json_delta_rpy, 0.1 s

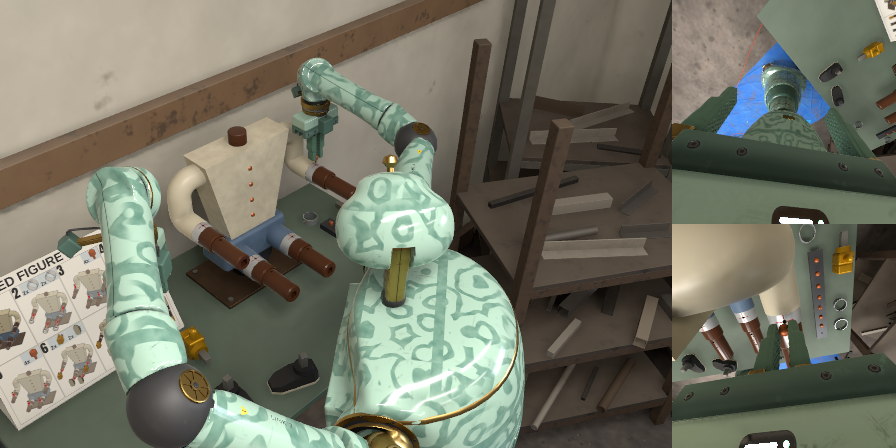R 290 -695 318, 0 0 -100, -57 -82 0, 12. L 403 83 512, 0 0 -100, 0 -100 0, 110. Base. Camera 29 788 1268, 11 -78 -61, -99 -15 2

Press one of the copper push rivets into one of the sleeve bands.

{"right": {"position": {"x": 0.1, "y": -0.2, "z": -2.0}, "grip": 0.06}}
